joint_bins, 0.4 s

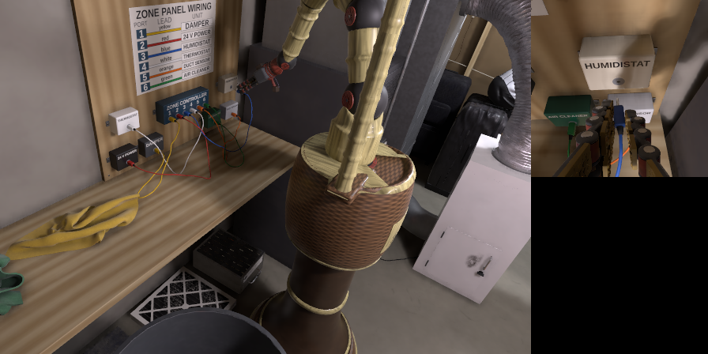R joints 35 24 35 92 -62 -28 35, 678 -312 1098, 73 -1 -68, -2 -100 -1, 13. Torso joints 421. Base. Camera -228 1006 1738, 39 -72 -58, -83 -55 12

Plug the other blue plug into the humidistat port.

127 127 131 127 133 128 123 0 128 128 128 128
